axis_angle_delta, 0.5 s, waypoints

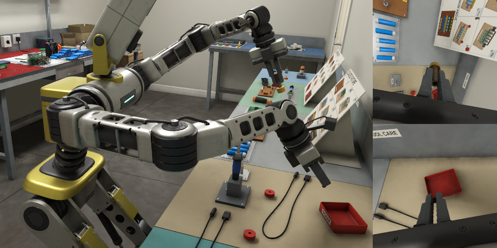R 659 -94 106, 62 10 -78, 16 -99 0, 8. L 535 234 277, 43 1 -91, 90 -14 42, 11. Base. Camera 465 -912 517, -18 92 -35, 98 21 5

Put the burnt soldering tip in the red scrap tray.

right position: 6.4 -1.0 -4.9; rotation: 0.15 -0.98 0.10 4.7; gripper: 0.0
left position: 0.0 0.0 0.0; gripper: 0.0
base: 0.0 0.0 0.0
